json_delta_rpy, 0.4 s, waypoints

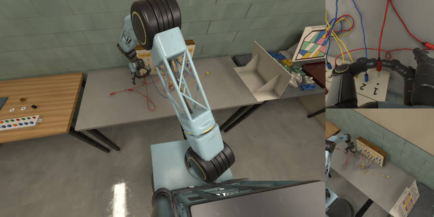R 756 240 100, 3 -28 -96, -4 96 -28, 7, tips 0 -18 157, 30 97 175, 0 12 159, -30 95 176. Base. Camera 8 194 782, 52 -8 -85, -14 -99 0

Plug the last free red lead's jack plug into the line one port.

{"arm": {"position": {"x": 45.7, "y": -4.1, "z": -19.8}, "rotation": {"roll": -1.5, "pitch": -0.3, "yaw": -1.7}, "grip": 0.00, "thumb": {"thumb_x": 0.0, "thumb_y": 11.1, "thumb_z": -6.1}, "index": {"index_x": 0.0, "index_y": -2.1, "index_z": 0.8}, "middle": {"middle_x": 0.0, "middle_y": -18.8, "middle_z": -11.2}}}
